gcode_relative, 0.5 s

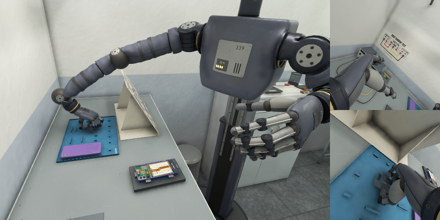R 424 -520 5, -2 1 -100, -85 53 3, 25, tips 16 19 106, 16 75 108, 7 43 69, -10 41 62, -21 40 56. L 471 201 385, 35 -88 -32, -93 -37 -1, 96, tips 15 12 123, 21 -106 124, 4 -106 125, -13 -107 122, -28 -104 102. Base. Camera 805 311 555, -67 -60 -45, -69 73 5

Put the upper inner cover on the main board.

T1 G91 G1 X0.4 Y0.1 Z18.8 A0.0 B0.0 C0.0 S22.5
